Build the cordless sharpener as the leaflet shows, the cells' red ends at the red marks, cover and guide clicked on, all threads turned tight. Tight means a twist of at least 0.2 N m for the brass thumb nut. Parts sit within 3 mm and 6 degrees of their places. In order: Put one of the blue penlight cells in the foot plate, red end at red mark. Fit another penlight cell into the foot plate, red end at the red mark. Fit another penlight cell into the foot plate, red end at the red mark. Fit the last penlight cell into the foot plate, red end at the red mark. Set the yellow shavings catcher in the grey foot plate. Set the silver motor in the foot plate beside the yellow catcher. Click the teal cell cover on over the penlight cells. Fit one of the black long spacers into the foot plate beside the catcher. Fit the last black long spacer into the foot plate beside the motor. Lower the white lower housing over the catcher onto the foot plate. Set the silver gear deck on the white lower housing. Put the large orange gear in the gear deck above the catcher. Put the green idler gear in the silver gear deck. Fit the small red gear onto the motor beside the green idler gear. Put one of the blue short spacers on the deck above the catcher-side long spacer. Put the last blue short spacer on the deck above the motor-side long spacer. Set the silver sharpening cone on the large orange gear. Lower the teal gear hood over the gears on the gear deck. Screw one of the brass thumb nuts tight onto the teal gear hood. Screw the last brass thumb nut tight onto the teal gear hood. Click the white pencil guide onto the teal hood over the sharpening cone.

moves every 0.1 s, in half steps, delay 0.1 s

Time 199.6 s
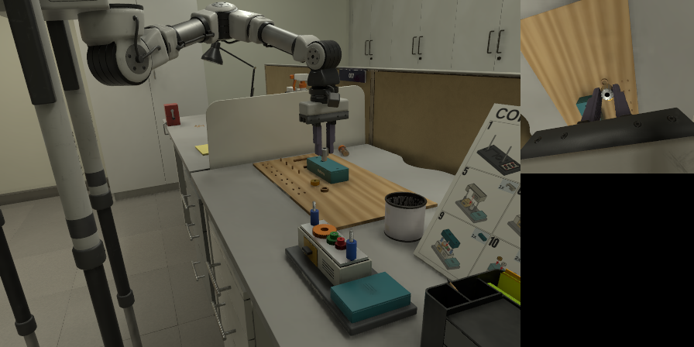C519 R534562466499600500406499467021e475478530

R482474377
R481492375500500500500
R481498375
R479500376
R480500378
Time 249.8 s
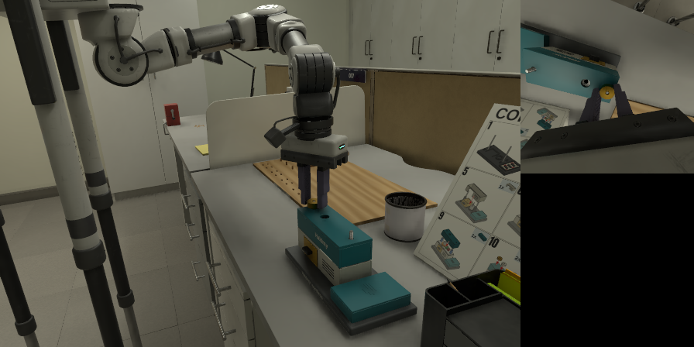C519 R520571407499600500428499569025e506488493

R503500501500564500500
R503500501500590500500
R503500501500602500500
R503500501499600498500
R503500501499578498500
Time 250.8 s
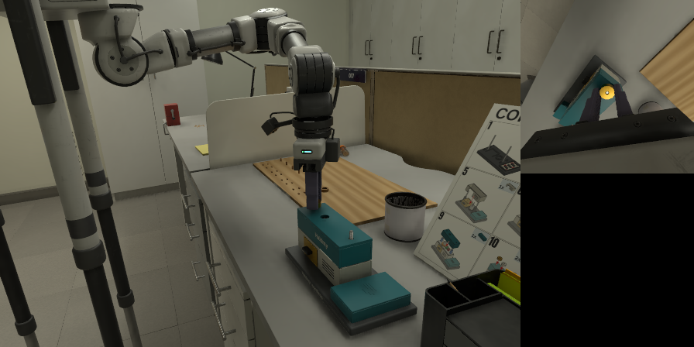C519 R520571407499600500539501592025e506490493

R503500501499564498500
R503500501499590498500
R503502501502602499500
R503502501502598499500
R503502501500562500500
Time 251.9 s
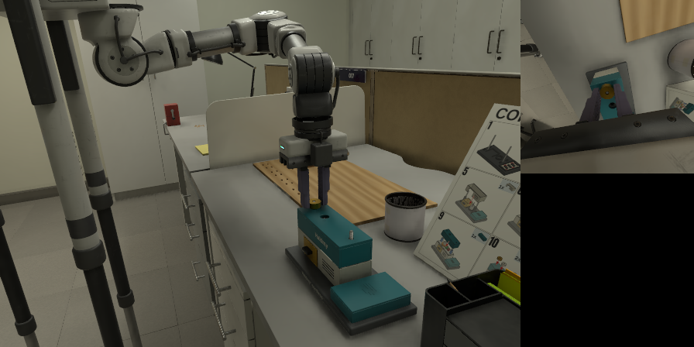C519 R520571407499600500596501530024e506491494

hold
R500502500500492500500
R500502500500458500500e501506497
R500500500500418500500
R500500500500398500500
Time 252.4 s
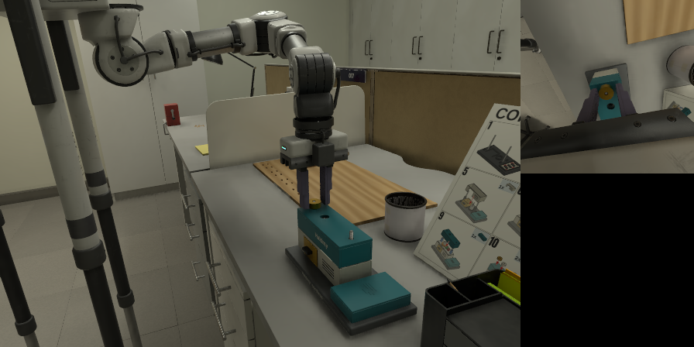C519 R520571407499600500587501549031e506492494

R498500501500394500500
R499500498500394500500
R500500500500394500500
R500500500500394500500
R500500500500394500500
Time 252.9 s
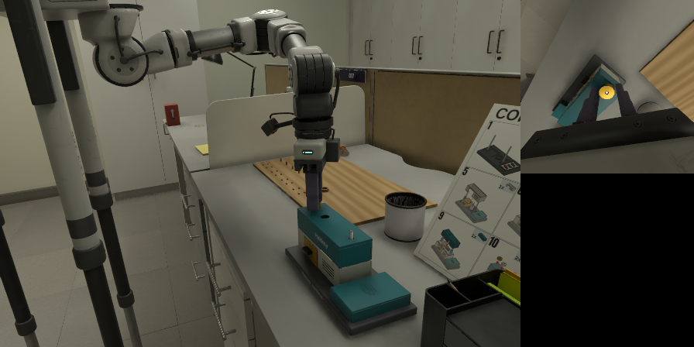C519 R520572407499600500509500600031e506490493

R500500500500396500500
R500500500500396500500
R499500498500394500500
R499500498500394500500
R500500500498394501500
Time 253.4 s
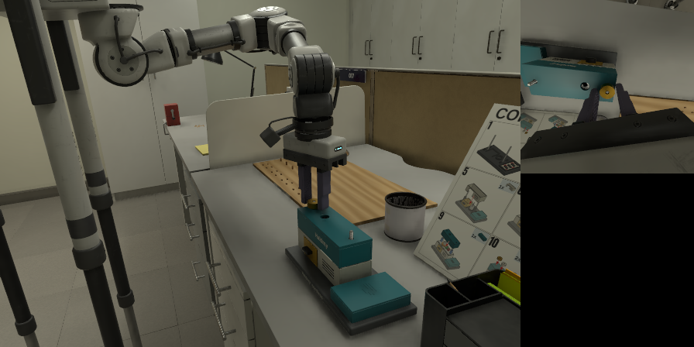C519 R520571407499600500423499564031e506489493

R500500500498394501500
R500500500500394500500
R500500500500394500500
R500500500500394500500
R501500502500394500500
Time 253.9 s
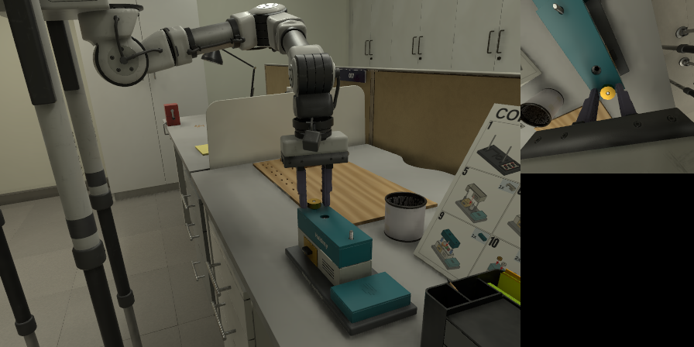C519 R520571407499600500404499473031e506487492

R500500500500394500500
R500500500500394500500
R500498500500394500500
R500498500500402500500
R500500500500438500500
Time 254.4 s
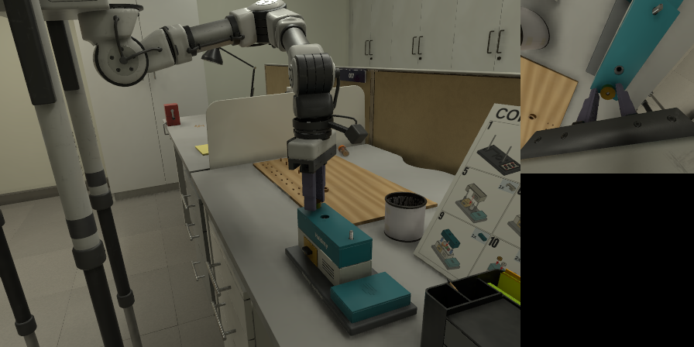C519 R520571407499600500468500405031e506484492

hold
R500500500500496500500
R500500500500500500489
hold
hold
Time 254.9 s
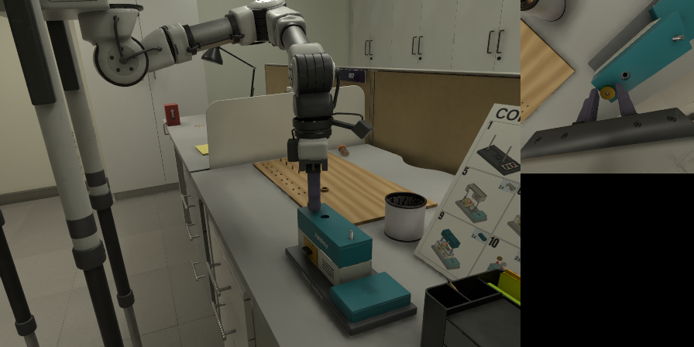C519 R520571407499600500486500401031e506484492

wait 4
R500500500500500500495
hold
hold
R500500500500542500500
R500500500500586500500
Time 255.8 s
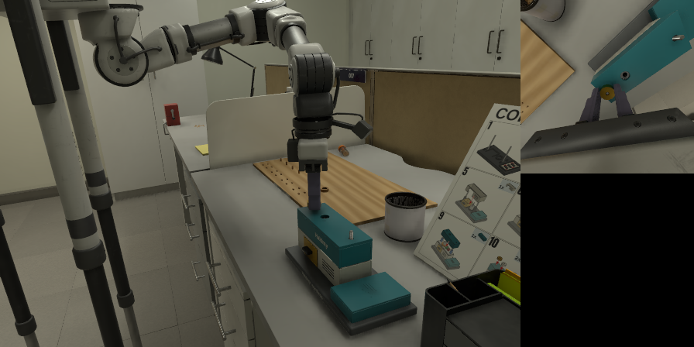C519 R520571406499600500466500406025e506484492

R501500502500604500500
R501500502500606500500
R501500502500606500500
R501500502500602500500
R501500502500578500500
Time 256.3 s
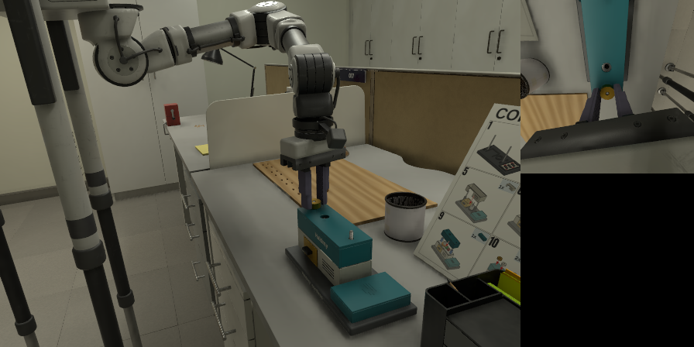C519 R520571406499600500406499465024e506487492

R501500502500550500500
R501500502502538499500
R501500502502536499500
R503500501500534500500
R503500501500538500500
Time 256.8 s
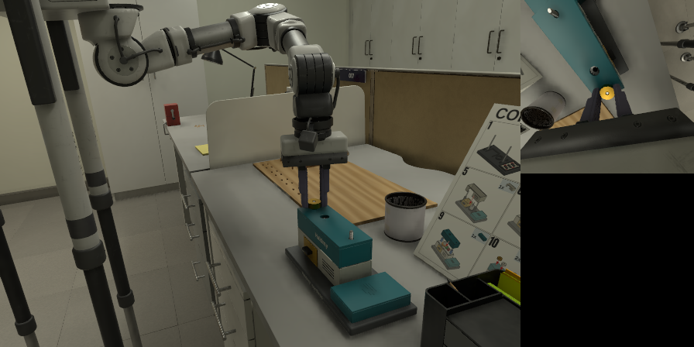C519 R520571406499600500400499504024e506488493

R503500501500564500500
R503500501499584498500
R503500501499574498500
R503500501500550500500
R503500501502538499500
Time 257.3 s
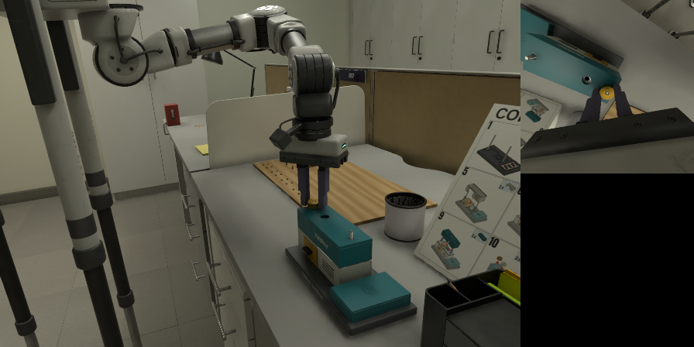C519 R520571406499600500418499558024e506489493

R503500501502536499500
R503500501499536498500
R503500501499534498500
R503500501500534500500
R503500501500534500500
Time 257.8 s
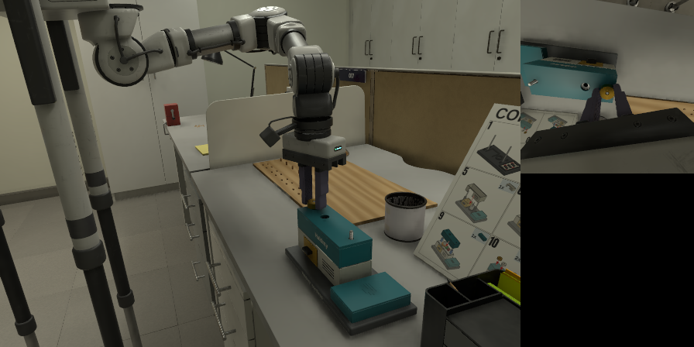C519 R520571406499600500441500581024e506489493

R503500501502534499500
R503500501502536499500
R503500501499536498500
R500500500500488500500
hold
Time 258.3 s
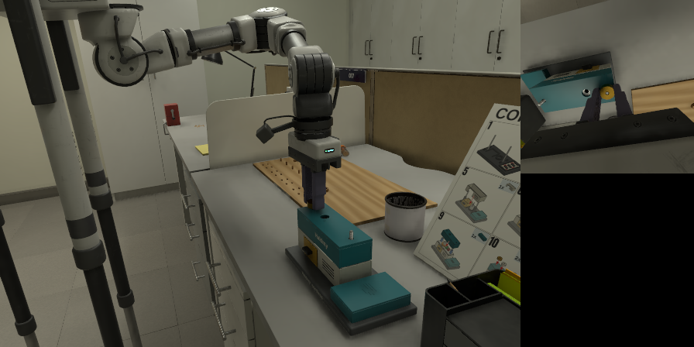C519 R520571407499600500459500591024e506490493

hold
hold
hold
R500500500500500500490
hold
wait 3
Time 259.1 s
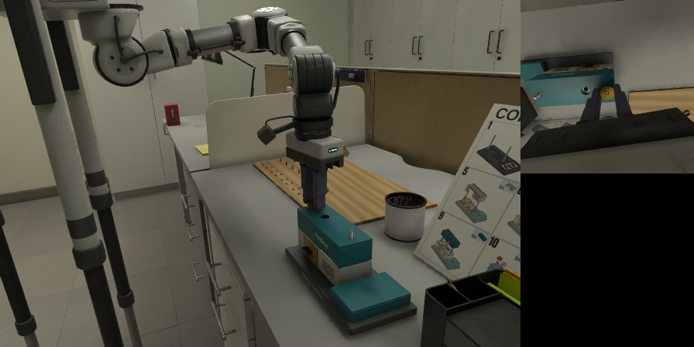C519 R520571407499600500453499589023e506489493

hold
R500500500500506500500
R500500500500520500500
R500500500500532500500
R500500500500538500500
R500500500500534500500
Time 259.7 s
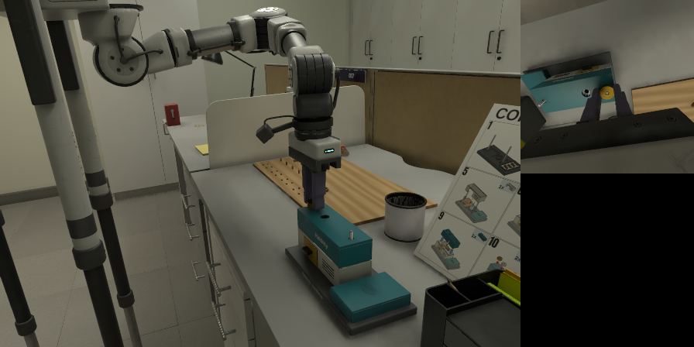C519 R520571407499600500472500596023e506490493

hold
R500500500500506500500
hold
hold
R500500500500514500500
R500500500500526500500
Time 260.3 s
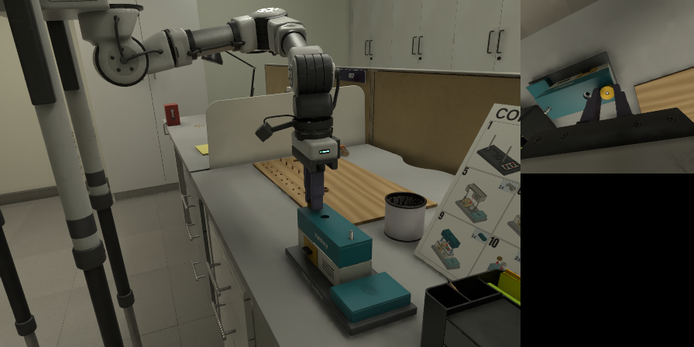C519 R520571407499600500482500598023e506490493

R500500500500532500500
R500500500500532500500
R500500500500520500500
hold
R500500500500504500500
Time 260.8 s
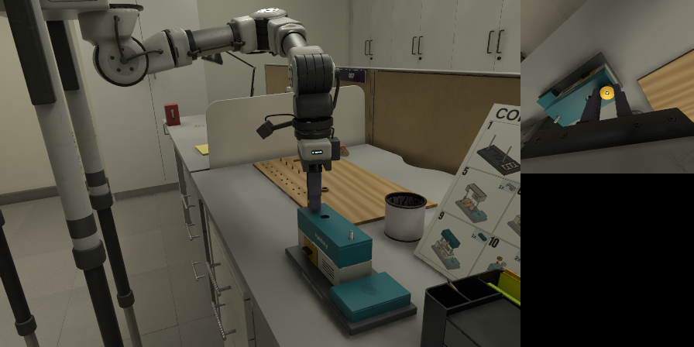C519 R520571407499600500501500600023e506490493

hold
hold
R500500500500502500510
R500500500500502500508
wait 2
R500498500
R500490500
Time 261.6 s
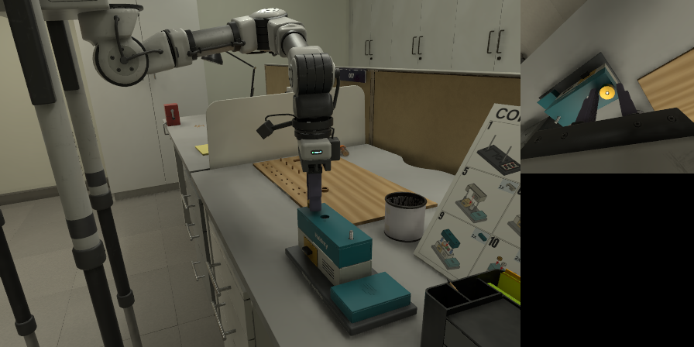C519 R520571407499600500502500600031e506490493

R500478500
R500472500
R500472504500498500500
R502480521500492500500
R508492543500484500509
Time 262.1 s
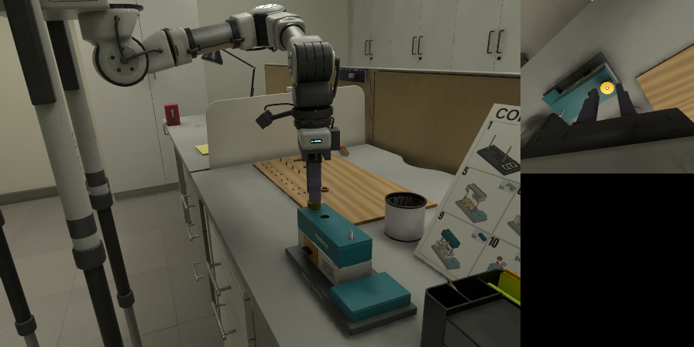C519 R520565407499600500501500600031e505487495

R512500573499474498500
R517502599501464497500
R520500616501456497500
R521500624501454497500
R522500626501454497500
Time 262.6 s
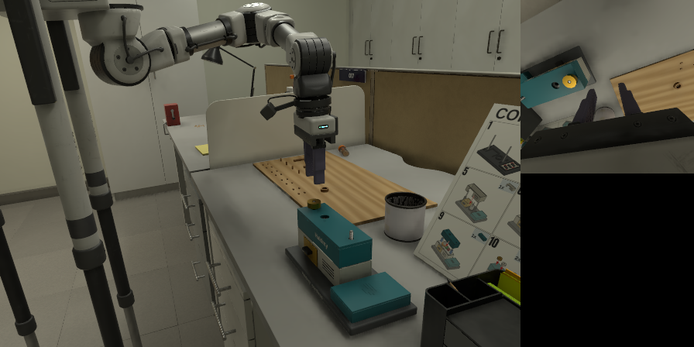C519 R524565431501600500471500596040e492484516

R522500626503454497500
R522500626503452497500
R520500627503452497500
R520500627503454497500
R520500627504454498500
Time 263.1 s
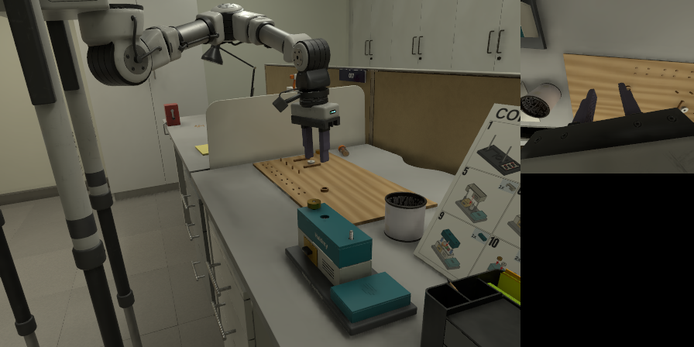C519 R529565464503600503433500575040e472481533

R522500626504452498500
R521500624504454498500
R519500625504454498500
R520500627504454498500
R520500627504452498500
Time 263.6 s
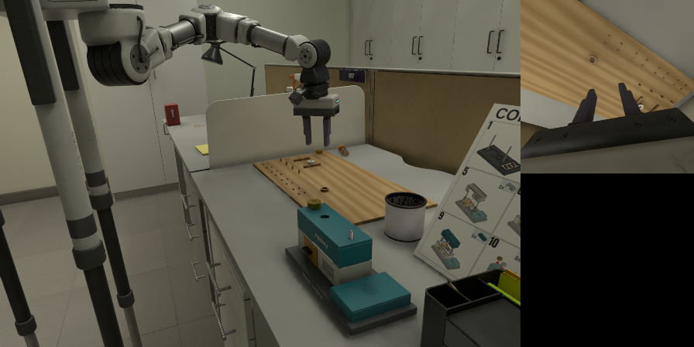C519 R535565498502600507408500540040e459480540

R520500627504452498500
R519500625504454498500
R519504625504454498500
R519516625504454500500
R519530625504454500500
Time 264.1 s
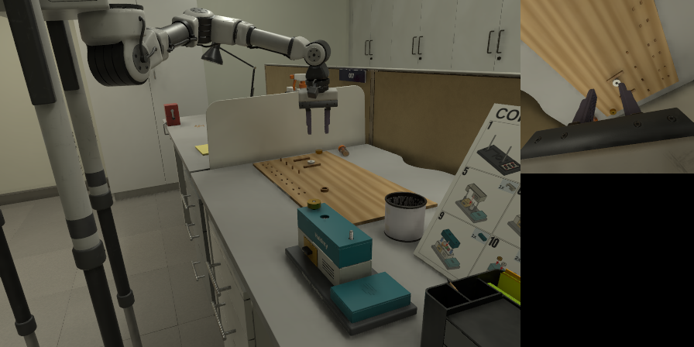C519 R540566531500599510400500497040e455483542

R519554625504454500500
R520574622504454500500
R516580608504458500500
R514572588503466501500
R509550557502480499500
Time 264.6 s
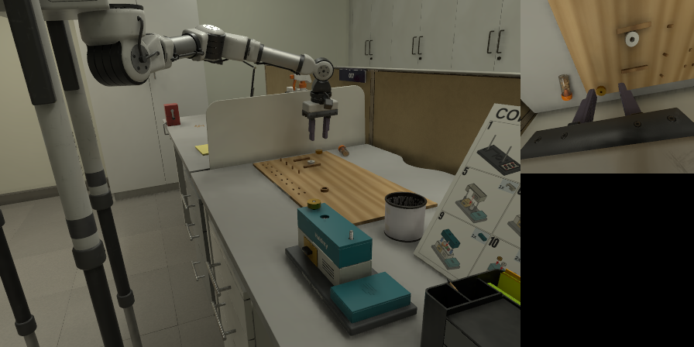C519 R545582563494599511410499457040e464499540

R506528528502490499500
R504510509
hold
hold
hold
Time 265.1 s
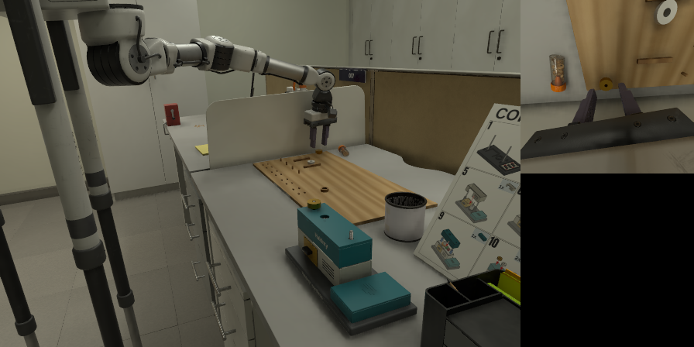C519 R546587569493599512413500451040e466502539

hold
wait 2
R503504501
R503510501
R502520499
R500526500
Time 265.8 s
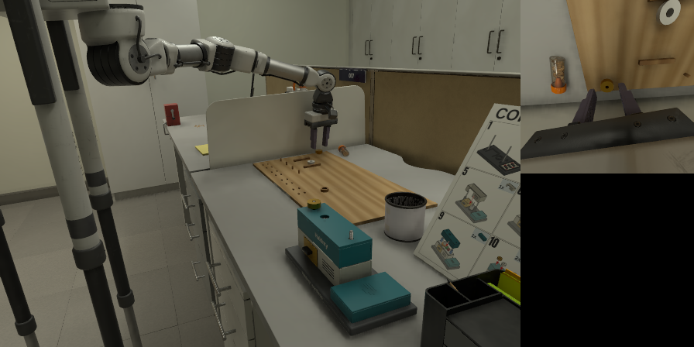C519 R546589568493599512413500451040e467503539

R501522502
R501514502
hold
hold
R500500500502500499480
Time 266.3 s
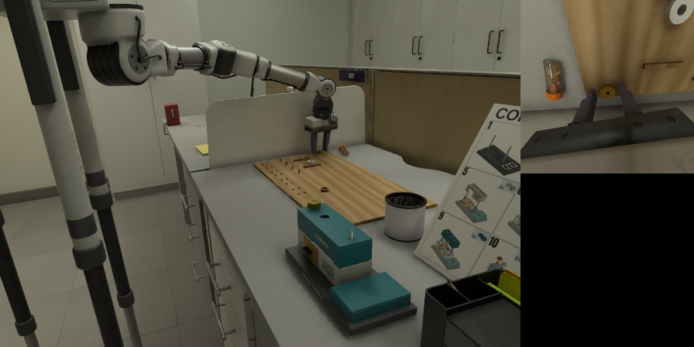C519 R546593569493599512413500451040e468505538

hold
hold
hold
hold
hold
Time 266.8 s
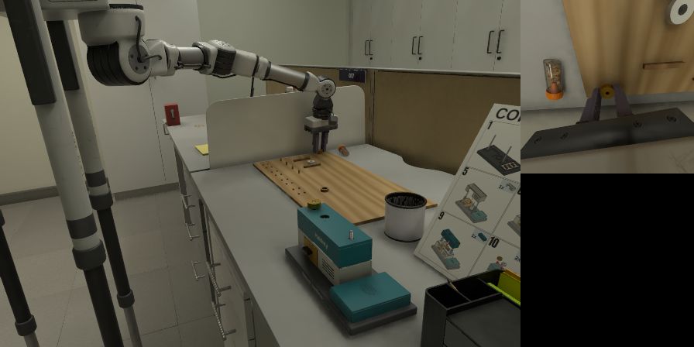C519 R546593569493599513413500451024e468505538

hold
R500500500500500500496
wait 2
R500490500
R499478498
R498448496500498500500
R498420490500496500500
R497402462498488501500
R494402431498480501500
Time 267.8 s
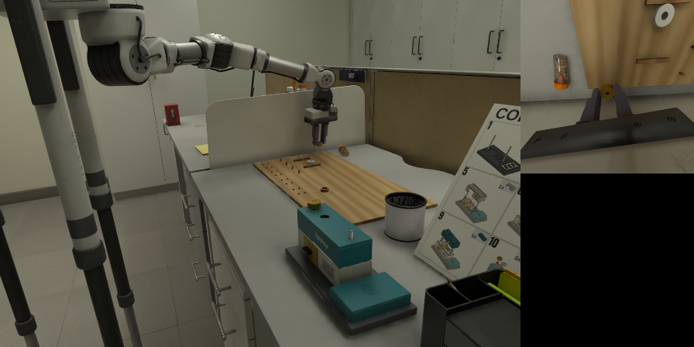C519 R546580567493599512414501449024e464495540

R490418402500472500500
R490438380500466500500
R488466368498462501500
R490488365498462501500
R490500365498462501500
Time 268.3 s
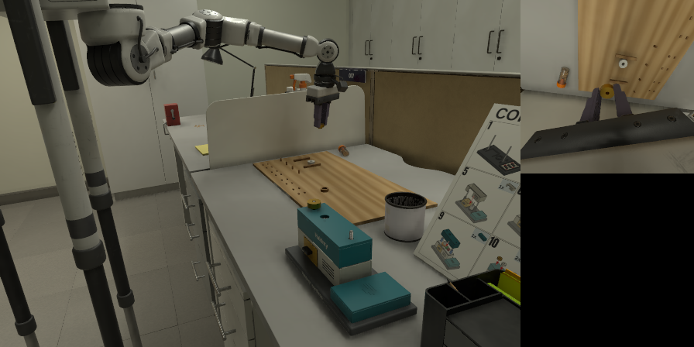C519 R543563538490599510432501427024e462482539

R489502363498460501500
R490500365498460501500
R488500366500462500500
R488500366500462500500
R490500365498462501500
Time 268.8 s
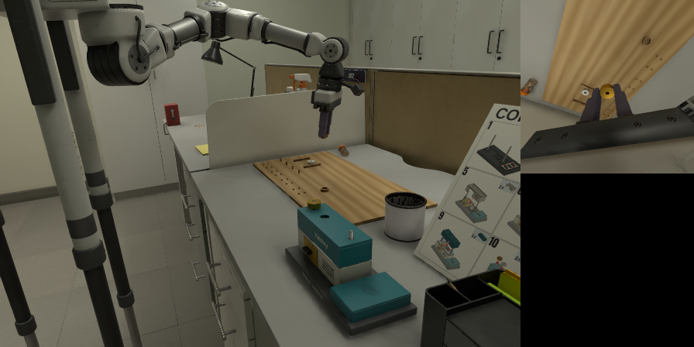C519 R540564502487599506461501408024e470477533

R490500367497460499500
R488500368499460498500
R488500368500462500500
R490500367498462501500
R490500367498460501500
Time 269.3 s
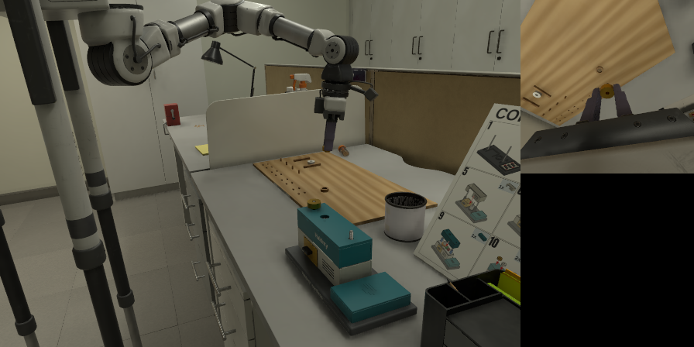C519 R537564467486599501496500400024e483476522

R490500367500460500500
R488500366500462500500
R488500368500462500500
R490498367499462498500
R490498367499462498500
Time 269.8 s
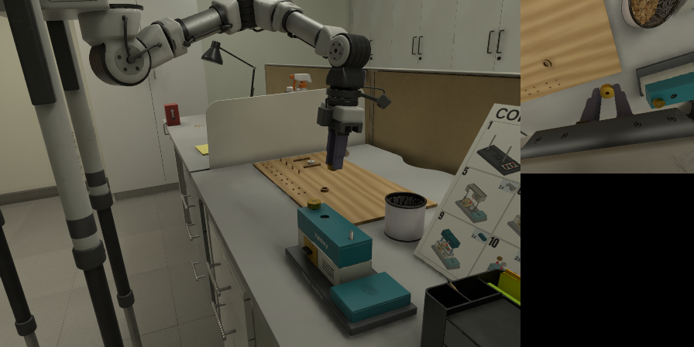C519 R534564431486599496531501405024e498474503

R490500367498460501500
R490500367498460501500
R490500367500462500500
R489500370499462498500
R490500382499466498500
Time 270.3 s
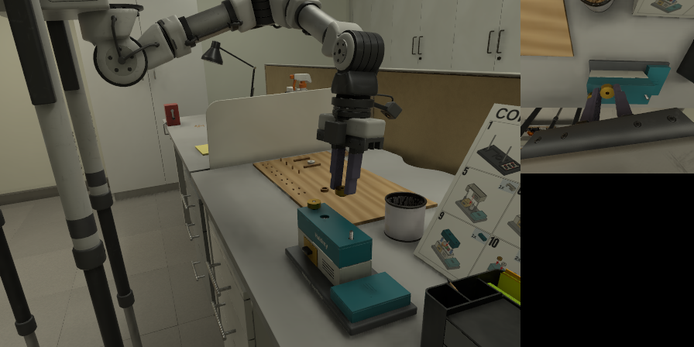C519 R532564396488599492562501422024e507475477

R492500401500472500500
R496504434500480500500
R498510466
R500508489497496499500
hold
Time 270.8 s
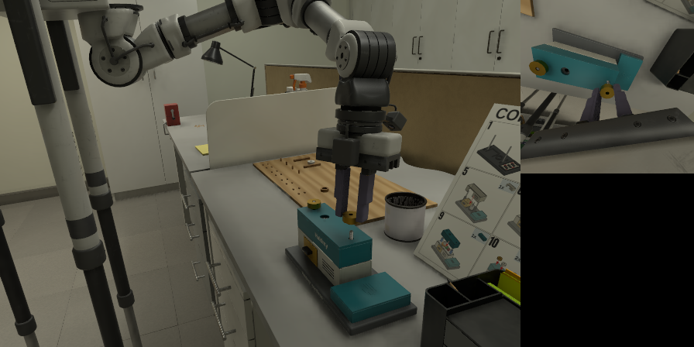C519 R530565377490599490576501435024e509477464

hold
hold
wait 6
R502504499
R502508499
R500508500501500502500
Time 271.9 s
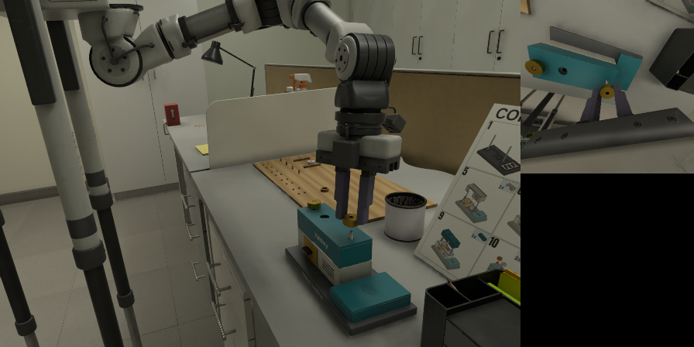C519 R530566377491599489576500435024e510477464

R500508500
R500508500
R500508500
R500508500
R500508500
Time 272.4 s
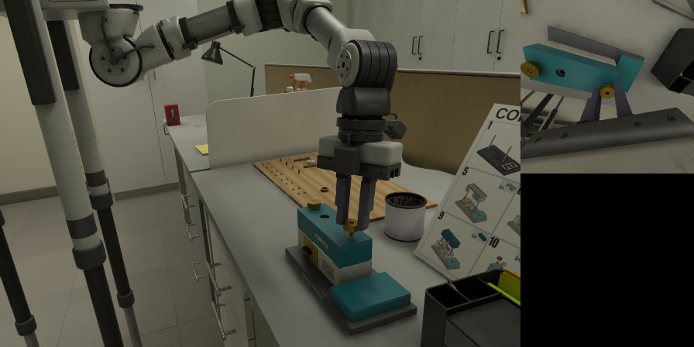C519 R530568377490599490576501435024e510478464

R500508500
R500508500
R500506500
R500504500
R500502500
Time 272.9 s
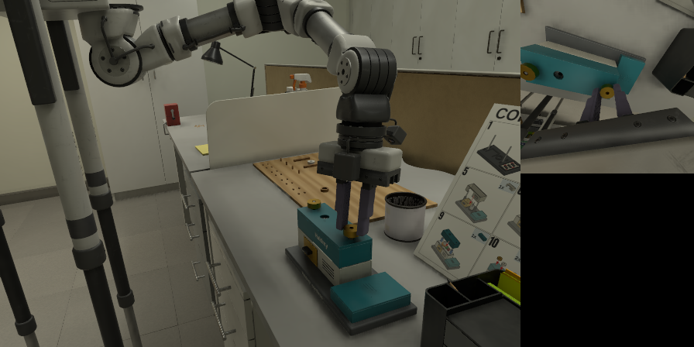C519 R530570377490599490576501435024e510479464

hold
hold
R500502500500500500510
R500502500500500500508
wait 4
R499500498503500497500
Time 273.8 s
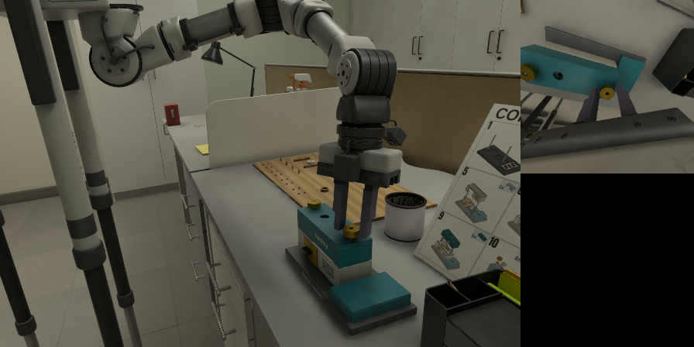C519 R530570377490599490576501435032e510479464

R499500498509500492500
R500500500512500488500
R500500500514500487500
R500500500511500491500
R500498500507500495500
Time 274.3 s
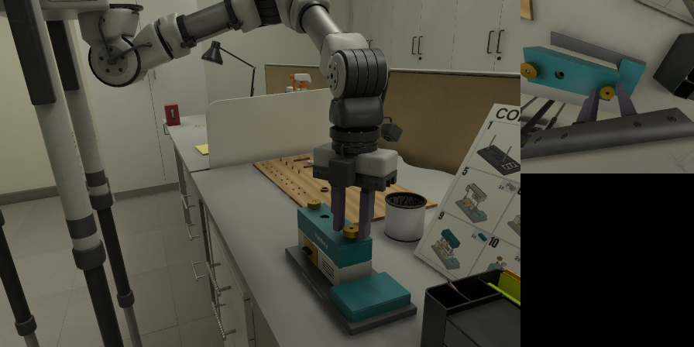C519 R530570377499600499576501435032e509475457

hold
R500500500
hold
hold
hold
R500500500500500500489
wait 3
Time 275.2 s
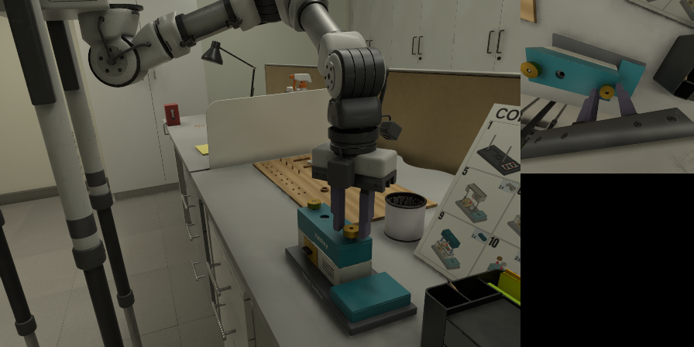C519 R530570377499600501576501435028e509475457

hold
hold
R500500500500500500496
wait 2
R500500500500544500500
R500500500500588500500
R500500500500608500500
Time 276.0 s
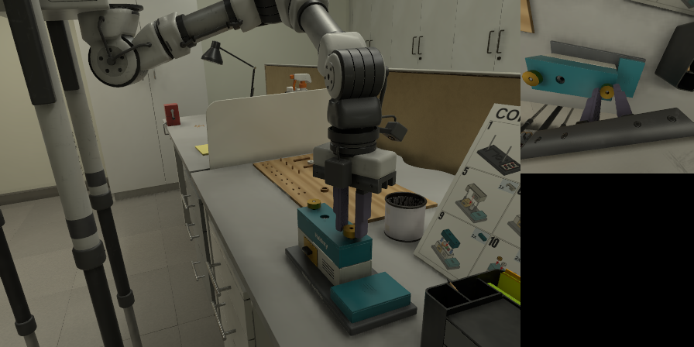C519 R530570377499600501553501415024e510477458

R502500499500608500500
R502500499498608501500
R502500499498608501500
R502500499499610498500
R502500499499610498500
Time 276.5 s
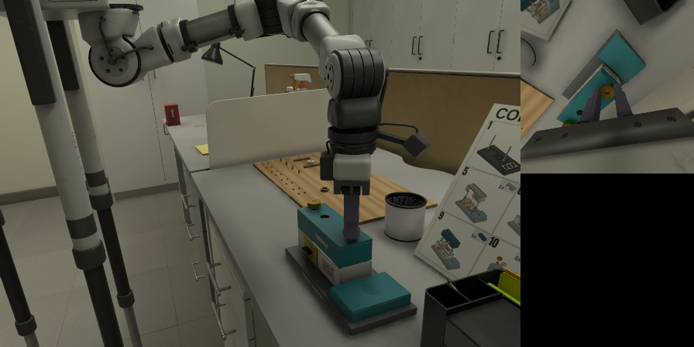C519 R530570377500600500457500410024e511482460

R502500499500608500500
R502500499500608500500
R502500499500608500500
R502500499500610500500
R502500499498610501500
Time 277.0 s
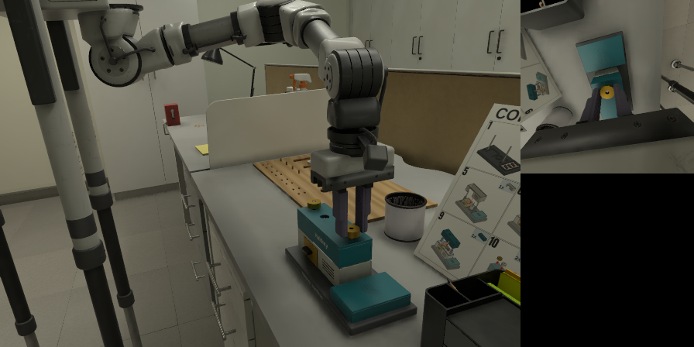C519 R530570377500600500401500487024e512486462

R502500499498608501500
R502500499500608500500
R502500499499610498500
R502500499499610498500
R502500499500608500500
